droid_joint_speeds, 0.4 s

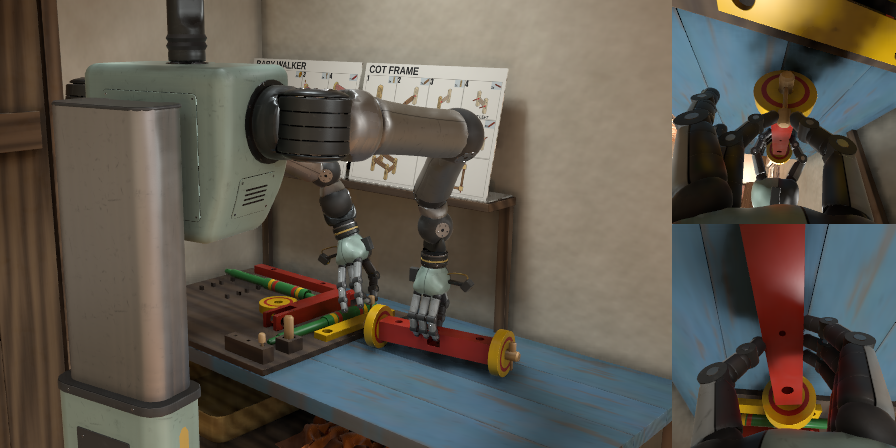R joints 85 19 -124 65 -54 10 -39, 620 -192 75, 2 1 -100, -100 2 -2, 39, tips 0 -29 145, 23 27 146, 0 27 146, -23 27 146. L joints 83 8 -116 58 -43 23 -33, 625 -28 119, -3 -41 -91, 100 -3 -2, 10, tips 0 15 145, 23 -77 146, 0 -13 147, -23 -77 146. Torso joints 826. Base. Camera -1014 -947 731, 83 51 -23, 53 -85 0

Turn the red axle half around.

[0.00, 0.00, 0.00, 0.00, 0.00, 0.00, 0.00, 0.81, 0.000, 0.000, 0.000, 0.000, 0.000, 0.000, 0.000, 0.000, 0.000, 0.000, 0.000, 0.000, -0.04, -0.02, -0.02, -0.06, 0.03, 0.01, -0.02, 1.00, 0.000, 0.000, 0.000, 0.000, 0.000, 0.000, 0.000, 0.000, 0.000, 0.000, 0.000, 0.000, 0.000, 0.000, 0.000, 0.000]
